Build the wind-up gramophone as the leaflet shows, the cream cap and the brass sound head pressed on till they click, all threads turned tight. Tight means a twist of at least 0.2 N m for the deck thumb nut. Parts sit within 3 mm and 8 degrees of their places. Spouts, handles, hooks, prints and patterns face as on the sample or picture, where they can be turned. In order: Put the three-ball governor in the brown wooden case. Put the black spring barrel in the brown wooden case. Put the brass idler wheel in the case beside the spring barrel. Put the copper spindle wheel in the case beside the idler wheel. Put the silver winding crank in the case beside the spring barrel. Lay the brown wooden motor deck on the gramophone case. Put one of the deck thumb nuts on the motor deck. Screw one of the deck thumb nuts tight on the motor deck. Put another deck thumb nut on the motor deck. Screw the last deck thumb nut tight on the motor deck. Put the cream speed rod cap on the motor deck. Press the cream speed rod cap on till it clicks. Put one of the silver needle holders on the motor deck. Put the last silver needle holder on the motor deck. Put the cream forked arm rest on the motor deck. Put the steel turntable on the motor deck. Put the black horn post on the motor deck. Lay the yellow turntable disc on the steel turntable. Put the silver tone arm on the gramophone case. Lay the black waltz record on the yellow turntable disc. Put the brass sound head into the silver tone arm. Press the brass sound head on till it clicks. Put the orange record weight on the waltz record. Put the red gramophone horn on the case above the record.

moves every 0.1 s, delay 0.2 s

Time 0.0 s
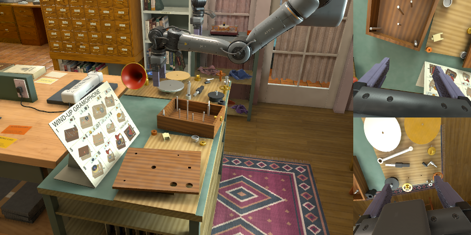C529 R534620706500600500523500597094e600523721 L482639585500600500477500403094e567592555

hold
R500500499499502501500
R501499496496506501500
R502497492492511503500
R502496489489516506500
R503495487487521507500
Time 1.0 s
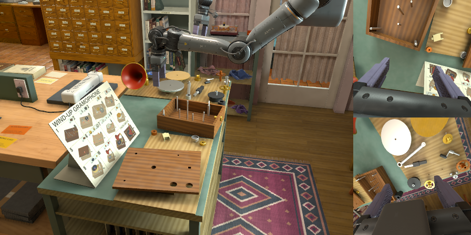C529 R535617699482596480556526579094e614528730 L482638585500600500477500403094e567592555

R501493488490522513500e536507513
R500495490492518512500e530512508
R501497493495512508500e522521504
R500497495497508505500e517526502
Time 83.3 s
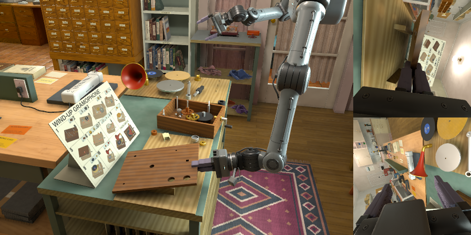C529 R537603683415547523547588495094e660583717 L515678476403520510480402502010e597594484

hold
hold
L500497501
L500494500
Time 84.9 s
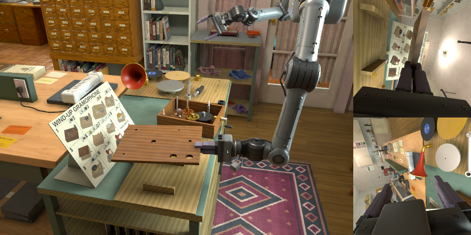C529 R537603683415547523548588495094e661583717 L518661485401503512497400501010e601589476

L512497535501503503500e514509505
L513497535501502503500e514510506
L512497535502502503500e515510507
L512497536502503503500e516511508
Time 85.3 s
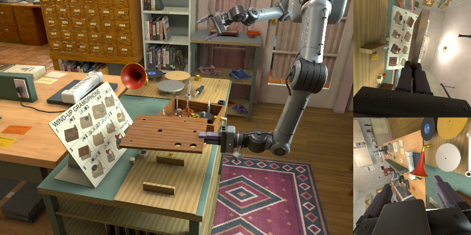C529 R537603683415547523548588495094e660583717 L524660500402502517498400501010e605589475

L512497536501503503500e516511509
L512497535501503502500e517511509
L512497535501503503500e518512511
L512497535501503503500e519513513
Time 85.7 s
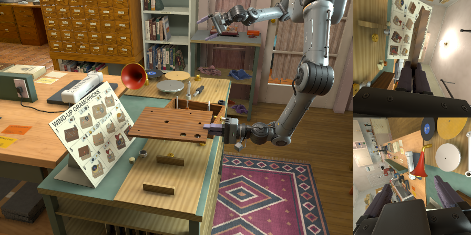C529 R537603683415547523548588495094e660583717 L529660516402502521499400501010e611592477

L512498535502502503500e518513515
L512497535502502503500e513512515
L512497536501503503500
L512497535502503503500
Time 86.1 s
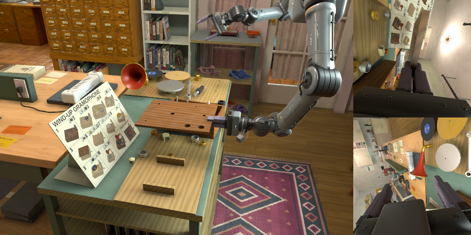C529 R537603683415547523547588495094e660583717 L534660531403501525499400501010e619596480

L512497535502503503500
L512498536502503504500
L512498536502503504500
L512499535502502503500
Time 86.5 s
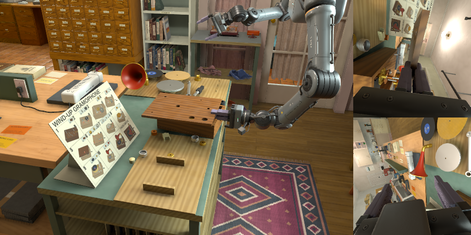C529 R537603683415547523548588495094e660583717 L540660547404501529500400500010e621600485

L512499534501502502500
L512501534501503503500
L511502532502503503500
L508503524
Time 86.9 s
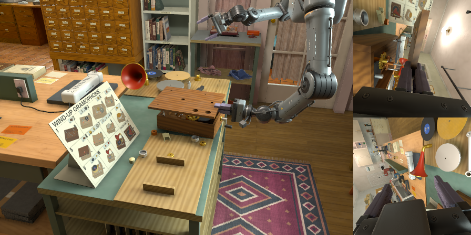C529 R537603683415547523548588495094e660583717 L545660563406499533501400500010e623604493

L505503515502501502500e498504513
L502501507e497501506
hold
hold
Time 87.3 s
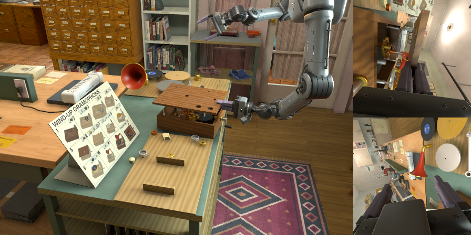C529 R537603683415547523548588495094e660583717 L549662574407499536501400499010e624608500

L500498500501500503500
L499499500
L499502500
L500505500
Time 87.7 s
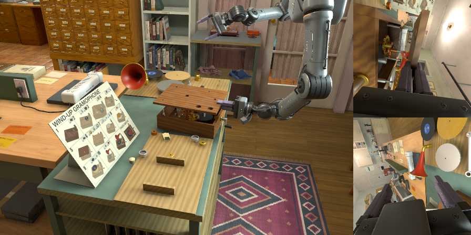C529 R537603683415547523547588495094e660583717 L550662574407498536501400499010e624608501

L500511500
L500516500
L500516500
L501513500500499501500
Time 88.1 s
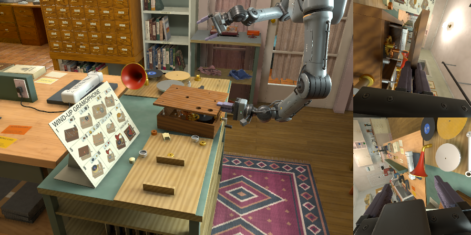C529 R537603683415547523548588495094e660583717 L550666574407498536502400499010e624609504

L500509499
L499505500501500502500
L499503501
L499502501
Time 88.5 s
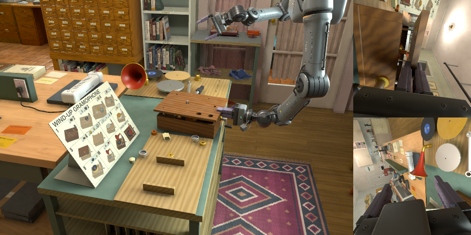C529 R537603683415547523548588495094e660583717 L550672574407499536502400500010e626611510

hold
hold
hold
hold
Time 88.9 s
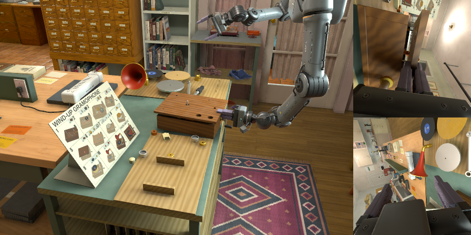C529 R537603683415547523548588495094e660583717 L550674574407500536501400501010e626611511

L499498501501500502500
L499499501501500500500
L499500501
L499500501501501500500
L499499501499501499510
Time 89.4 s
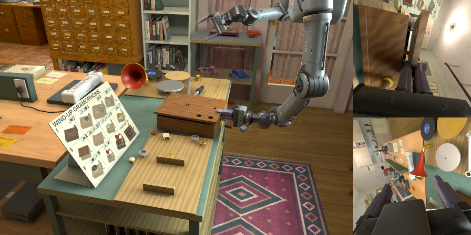C529 R537603683415547523548588495094e660583717 L550674574407501536499400501010e626611510

L499499501499501499507
hold
hold
L499500500501500501500
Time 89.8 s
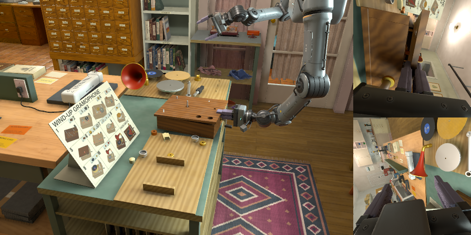C529 R537603683415547523547588495094e660583717 L550675574407505536496400503010e625610508

L501500499
L502499499
L505499497
L508500497
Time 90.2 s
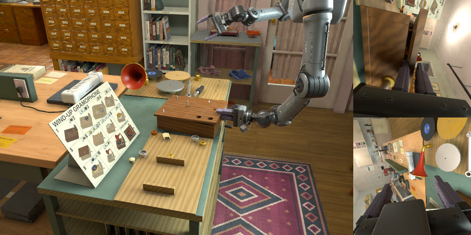C529 R537603683415547523547588495094e661583717 L550675574407503536497400502017e625611509

L508500497
L506500498
L503501499
L501503499
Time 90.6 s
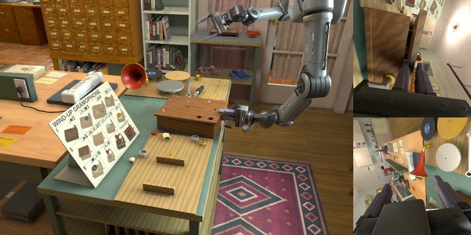C529 R537603683415547523547588495094e660583717 L552675573407503536497400502017e627610508

L500505500
L500507500
L500506500
L500504500
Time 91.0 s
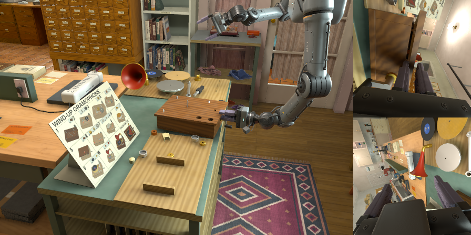C529 R537603683415547523547588495094e660583717 L553676573407503536497400502017e627611509

hold
hold
hold
hold
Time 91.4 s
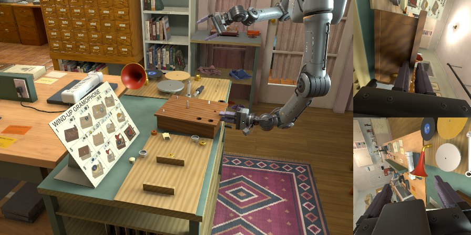C529 R537603683415547523547588495094e660583717 L553678573407503536497400502017e628611512

hold
L500501499
L500502499
L500501500
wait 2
L503500499
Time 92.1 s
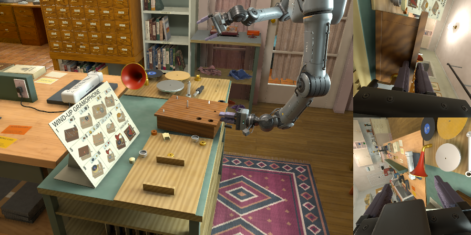C529 R537603683415547523547588495094e660583717 L553678573407503536497400502017e628611512

L506499498
L510496496
L512492495
L512484495
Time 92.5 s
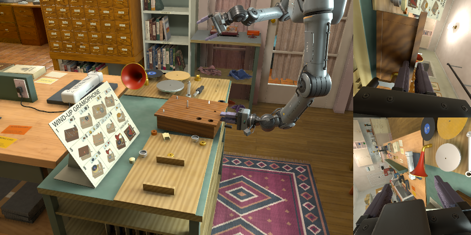C529 R537603683415547523547588495094e660583717 L555678572407503536497400502017e628611512

L509477497e507491475
L505477498e506491478
L502483499
L501491500
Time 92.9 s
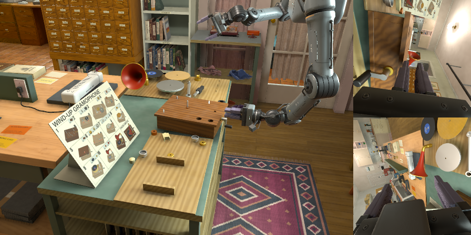C529 R537603683415547523547588495094e661583717 L559670570407504536497400502017e631609503

hold
hold
hold
B500501499
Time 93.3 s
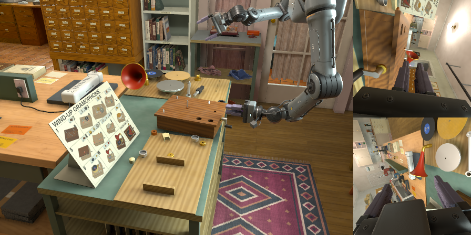C529 R537603683415547523548588495094e660583717 L560667570407503536497400502017e632607499

B497506492
B496515480
B497526465
B499537451
L498499499 B498545441
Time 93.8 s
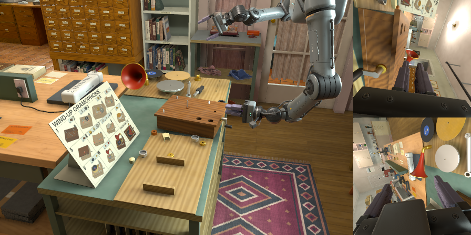C529 R540603684416547525547588494094e664583714 L559667570408503539497400502017e629607497

B495551434
B491555429
B488556428
B486553431
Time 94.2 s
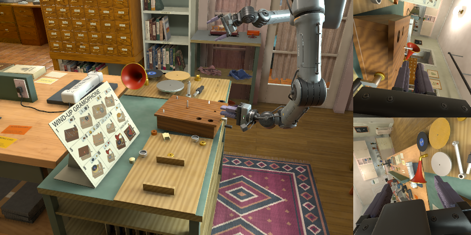C529 R554603682421547539546588486094e681583691 L553667567416503554498400502017e610607483

B484548437
B485540445
B487531457
B491522470
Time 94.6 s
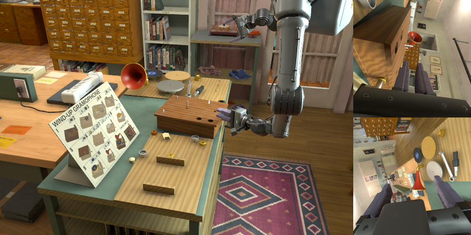C529 R574603674431547555542588476094e701583656 L549667562429503570498400503017e587607468

B496511485
hold
hold
hold
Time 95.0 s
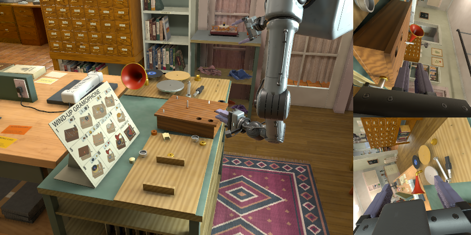C529 R584604669437547561539588472094e708583639 L548667559436503577499400503017e576607463

hold
hold
hold
L498496499497503498528
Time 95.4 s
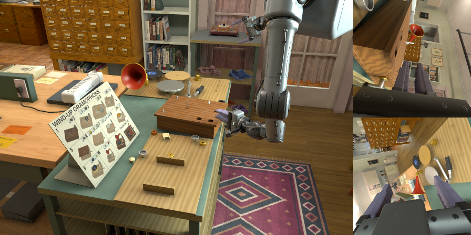C529 R584603670437547561539588473094e708583639 L548667560436503577498400503017e577607463

L497492498493507495500
L493491495487512492500
L493493495482517489500
L493497493480520489500
